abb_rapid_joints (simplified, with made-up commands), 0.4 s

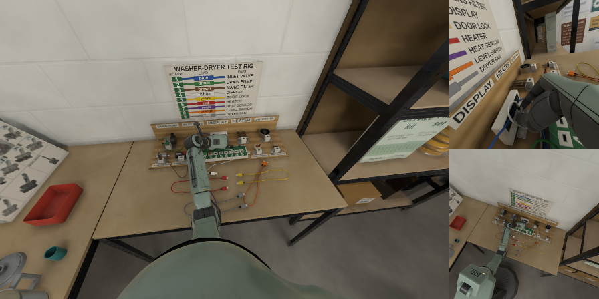R joints 3 30 85 -45 -80 112, 786 -195 889, 71 -18 -68, -26 -97 -1, 2, tips 20 41 148, 22 72 150, 9 54 76, -14 52 67. Torso joints 535. Base. Head -17 46. Camera 106 -23 1517, 67 -20 -72, -29 -96 0
MoveAbsJ [3.2,30.4,85.3,-45.4,-80.2,111.8], v10, fine, tool0;
g_MoveTo 2.4;
Set_thumb [20.2,41.5,148.1];
Set_index [21.6,71.7,149.7];
Set_middle [8.5,54.3,75.6];
Set_ring [-13.5,52.0,66.9];
Set_torso [534.8];
Set_base [0.0,0.0,0.0];
Set_head [-17.0,45.8];

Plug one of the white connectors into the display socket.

MoveAbsJ [3.2,30.3,85.1,-45.3,-80.2,111.8], v20, fine, tool0;
g_MoveTo 8.4;
Set_thumb [19.4,35.8,148.2];
Set_index [20.7,75.8,149.8];
Set_middle [7.5,52.4,88.4];
Set_ring [-13.5,48.3,78.6];
